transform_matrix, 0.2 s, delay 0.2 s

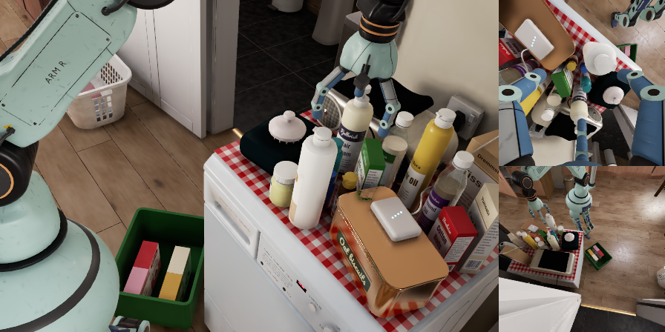R 185 -560 1141, 0 2 -100, 69 72 1, 117, tips 0 -67 147, 58 33 146, -58 33 146. Camera -497 -405 1629, 72 2 -69, 10 -99 7
matrix: -0.721 0.693 -0.002 0.185 0.693 0.721 0.017 -0.560 0.013 0.010 -1.000 1.141; gripper: 0.117; thumb: 0.000 -0.067 0.147; index: 0.058 0.033 0.146; middle: -0.058 0.033 0.146

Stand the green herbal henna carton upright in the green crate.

matrix: -0.549 0.836 0.005 0.213 0.836 0.549 0.007 -0.603 0.003 0.008 -1.000 1.120; gripper: 0.118; index: 0.057 0.033 0.146; middle: -0.057 0.033 0.146
